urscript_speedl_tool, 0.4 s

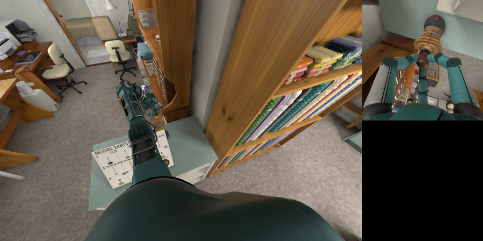R -171 578 533, 12 96 24, -99 13 -4, 23, tips 0 -20 152, 17 10 152, -17 10 152. Base. Head -24 52. Camera 1682, 0 79 61, 100 0 0

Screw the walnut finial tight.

speedl(in_tool([-0.002, 0.002, 0.000, 0.05, 0.03, 0.31]), a=5)
rq_move(217)
set_thumb([0.000, -0.025, 0.010])
set_index([0.030, 0.015, 0.013])
set_middle([-0.032, 0.017, 0.015])
set_base([0.000, 0.000, 0.000])
set_head([0.00, 0.00])
